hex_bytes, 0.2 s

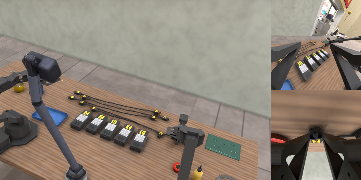R 365 1052 1084, 16 85 51, -96 1 29, 25. L -336 746 1152, 95 10 31, 32 -31 -89, 66. Camera 1072, 6 56 83, 99 -10 0

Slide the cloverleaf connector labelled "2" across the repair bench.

8867D17AE8047E9825C63800800800800800800000
